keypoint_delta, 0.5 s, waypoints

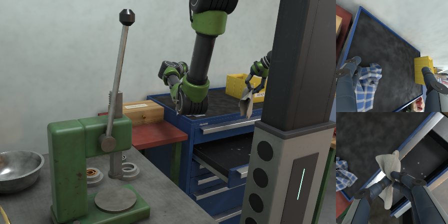R 441 376 1496, -10 95 31, 98 15 -14, 0, tips 0 -9 146, 12 6 147, -12 5 147. L 99 377 1605, 18 61 77, 64 -67 38, 126, tips 0 75 145, 12 -74 146, -12 -74 147. Base. Camera 1489, 2 33 95, 100 -6 0

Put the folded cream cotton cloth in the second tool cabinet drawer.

R508506480497498504498498507t500528484i500479489m500479489 L500500500500500500500500500t500500500i500501500m500501500 B500500500
